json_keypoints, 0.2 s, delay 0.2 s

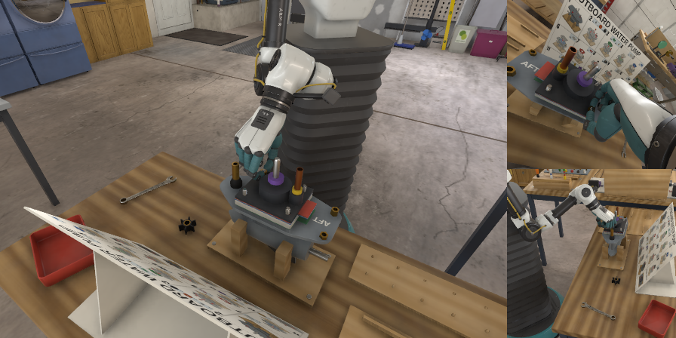R 444 -342 192, 0 0 -100, 65 -76 0, 2, tips 18 34 106, 19 57 108, 7 43 72, -10 40 64, -21 39 58. Base. Camera 890 -466 562, -77 18 -61, 22 98 1
{"arm": {"points": [444.3, -342.2, 312.4, 437.0, -334.2, 192.4, 451.1, -350.6, 192.4], "thumb": [18.2, 33.8, 105.8], "index": [19.2, 57.3, 107.5], "middle": [6.7, 43.4, 72.1], "ring": [-9.7, 40.2, 64.2], "little": [-21.1, 39.2, 58.1]}, "base": [0.0, 0.0, 0.000]}

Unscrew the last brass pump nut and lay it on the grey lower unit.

{"arm": {"points": [443.2, -342.3, 312.8, 435.6, -329.3, 192.8, 450.2, -355.3, 192.8], "thumb": [17.3, 27.0, 107.2], "index": [17.4, 61.9, 108.4], "middle": [6.7, 43.3, 74.1], "ring": [-9.7, 40.2, 66.2], "little": [-22.1, 39.3, 60.1]}}
